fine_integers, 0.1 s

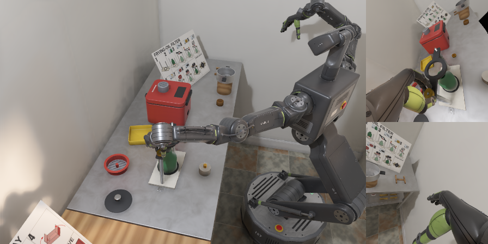R 401 -311 345, 0 0 -100, 99 -16 0, 96, tips 15 -12 123, 21 106 124, 4 106 125, -13 107 122, -28 104 102. L 282 742 204, 2 0 -100, -92 38 -2, 19, tips 22 -29 124, 24 -64 125, 6 -63 125, -10 -43 56, -22 -42 51. Base. Camera -386 1221 1049, 57 -51 -65, -67 -74 0
40122,-31075,34531,-23852,-20367,6,9600,1496,-1204,12306,2111,10565,12424,395,10633,12532,-1254,10669,12163,-2815,10436,10223,28189,74244,20384,-17381,26038,-191,1924,2199,-2936,12400,2400,-6397,12512,631,-6322,12501,-1049,-4283,5587,-2195,-4177,5053,0,0,0

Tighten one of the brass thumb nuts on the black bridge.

40161,-30999,34531,-23853,-20370,9,9600,1492,-1200,12307,2112,10562,12425,393,10631,12533,-1256,10666,12164,-2816,10434,10224,28158,74330,20277,-17282,26138,-81,574,2107,-2932,12400,2400,-6452,12513,630,-6372,12501,-1061,-4253,5581,-2147,-4156,5067,0,0,-2
